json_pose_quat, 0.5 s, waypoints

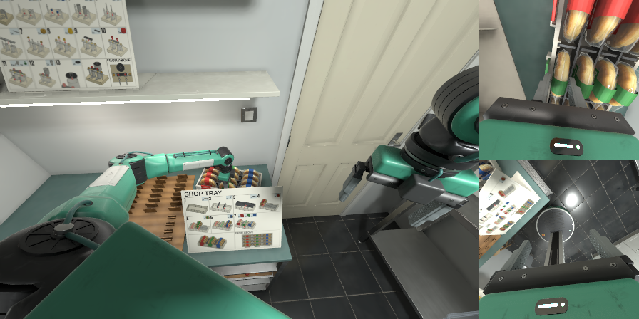R 403 -131 524, 0 0 -100, 0 -100 0, 110. L 606 349 95, 0 0 -100, 97 26 0, 32. Base. Head 26 43. Camera 131 37 810, 65 32 -68, 44 -90 0
{"right": {"position": [0.403, -0.131, 0.524], "rotation": [0.000, 1.000, 0.000, -0.001], "gripper": 0.110}, "left": {"position": [0.606, 0.349, 0.095], "rotation": [0.000, 0.609, 0.793, -0.001], "gripper": 0.032}, "base": [0.000, 0.000, 0.000], "head": [0.455, 0.750]}

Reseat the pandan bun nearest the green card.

{"right": {"position": [0.403, -0.131, 0.525]}, "left": {"position": [0.606, 0.349, 0.094], "rotation": [0.001, 0.608, 0.794, -0.002], "gripper": 0.027}, "head": [0.453, 0.749]}
